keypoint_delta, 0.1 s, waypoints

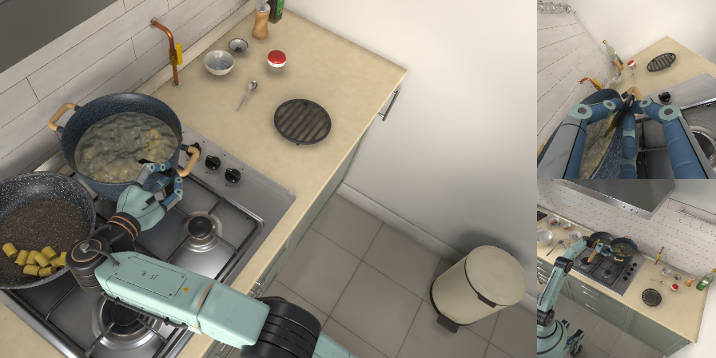R -141 760 485, 37 21 91, 35 87 -35, 10, tips 0 -16 147, 10 7 144, -7 9 143. Camera 1880, 8 84 54, 100 -10 0

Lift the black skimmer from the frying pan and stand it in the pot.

R500500500490477509508522492t500490500i511505502m486504503
